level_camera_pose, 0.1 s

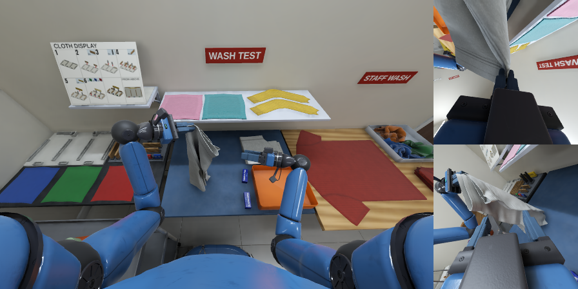R 133 540 394, -93 16 32, 35 64 68, 71. L -105 400 426, 77 39 51, -32 -46 83, 7. Base. Head 0 50. Camera 1688, 0 77 64, 100 0 0
R533635348407516532535564568071 L474600356577539551468454583007 B500500500 E500500

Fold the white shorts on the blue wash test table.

R532633349406515531534555577073 L472600356580537548466462586006
